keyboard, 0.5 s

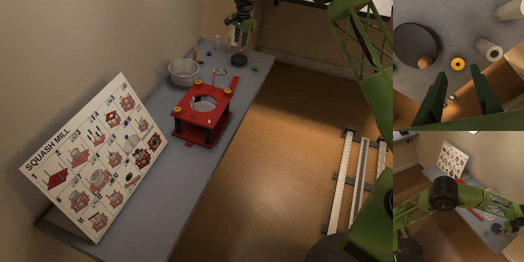R 219 804 1364, 0 100 0, -56 0 83, 40. Base. Camera 855, 1 72 70, 100 -1 0

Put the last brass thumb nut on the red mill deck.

> f20 s1
